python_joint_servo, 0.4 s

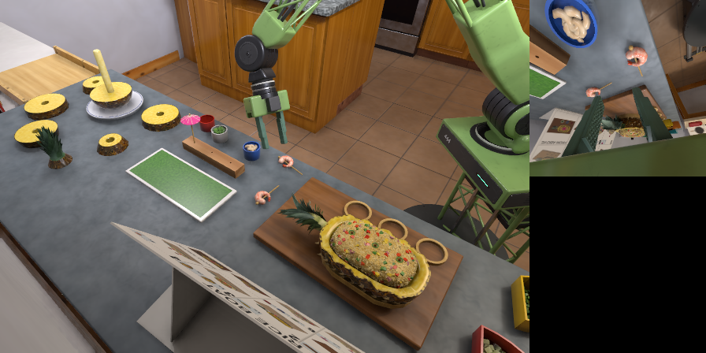R joints 5 37 106 37 56 34, 792 57 87, -14 51 -85, -91 -40 -8, 48. Torso joints 580. Base. Camera 897 767 650, -8 -72 -69, -99 11 -1
arm.servo_j([0.086, 0.650, 1.843, 0.640, 0.970, 0.595])
arm.gripper.move(0.048)
torso.move(0.580)
base.move(0.000, 0.000, 0.000)

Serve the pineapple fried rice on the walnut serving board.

arm.servo_j([0.157, 0.662, 1.978, 0.806, 0.872, 0.646])
